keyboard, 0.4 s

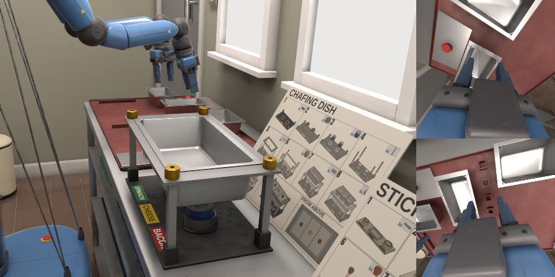R -46 348 1612, 24 97 9, 35 1 -94, 52. L -167 357 1799, 9 100 -2, -78 5 -62, 52. Base. Camera 490, 1 32 95, 100 -4 0

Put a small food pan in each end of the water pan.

R> a26 f28 w73 i1 l2 L> a15 f26 w56 i1 e14 j3
